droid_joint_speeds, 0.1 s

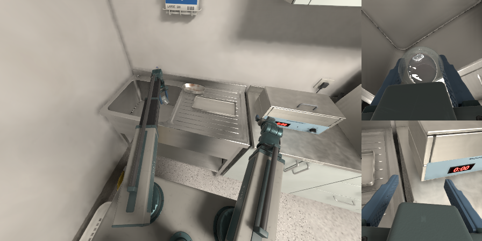R joints 18 5 5 0 -30 0, 637 -360 162, 82 -27 -50, -31 -95 0, 80. L joints 17 172 182 6 -96 45, 758 360 45, -6 -13 -99, 88 -47 1, 57. Torso joints 687. Camera 36 20 738, 61 17 -77, 26 -97 0

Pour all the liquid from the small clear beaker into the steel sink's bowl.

[0.00, 0.000, 0.000, 0.00, 0.00, 0.00, 0.00, 0.17, 0.041, 0.041, 0.66, -0.34, 0.56, 0.34, 0.000]
